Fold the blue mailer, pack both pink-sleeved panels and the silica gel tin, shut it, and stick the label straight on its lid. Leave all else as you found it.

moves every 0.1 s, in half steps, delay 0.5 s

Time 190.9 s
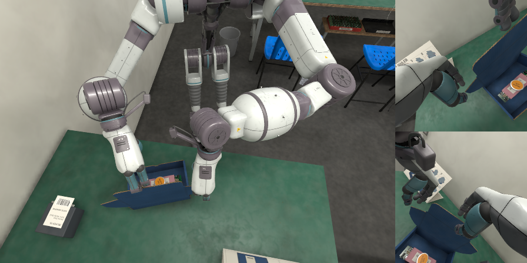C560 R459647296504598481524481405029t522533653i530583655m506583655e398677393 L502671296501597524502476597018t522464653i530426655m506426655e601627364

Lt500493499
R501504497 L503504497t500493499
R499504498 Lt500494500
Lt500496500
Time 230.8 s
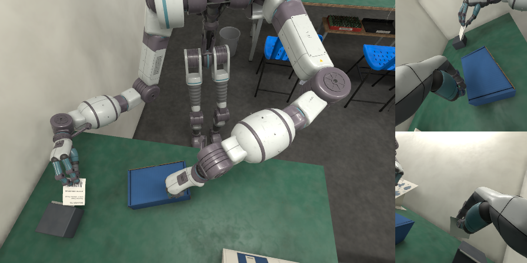C560 R382687307534555424513417445000t521549652i530565654m505569653e424713441 L481694300500600500594500535000t521449653i530435654m506435654e602631365

R602498513499492492500e492498559 Lt501498499
R602500513500492491500e493498552 Li500503499
R602500513501492493500e496496544
R603502515499492494500e507500534 L500500500
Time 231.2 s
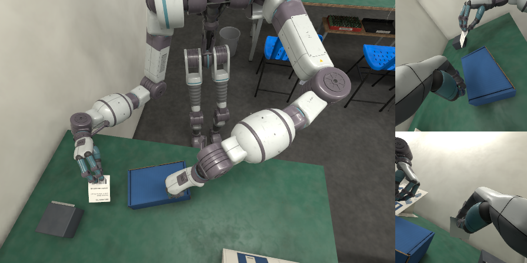C560 R405687310540554427512417445000t521549652i530565654m506568653e432717450 L481694300500600500594500535000t521449653i530435654m506435654e602631365

R605500514499492494500e495496533
R599506514501492493500e499498527
R567522511
R533544509e508500523
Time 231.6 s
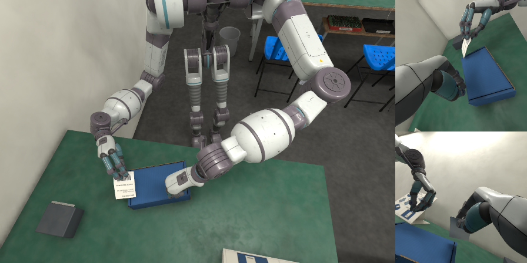C560 R428687313547553429511417445000t521549652i530565654m506567653e430717464 L481694300500600500594500535000t521449653i530435654m506435654e602631365

R509548511e484492527
R496542515500498500500e489492525
R493538519e504498523
R497534517e496494524
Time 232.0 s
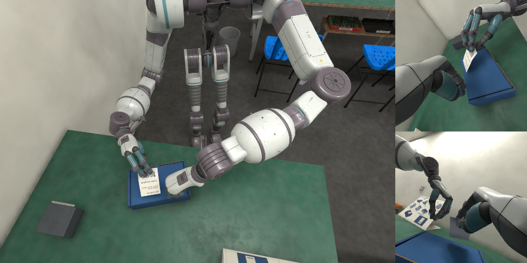C560 R450689316553551432510417445000t522549652i530565654m506567653e431717472 L481694300500600500594500535000t521449653i530435654m506435654e602631365

R498536519e481490526
R497530517e490492522
R498522510m500496498e501498513
Li500502499
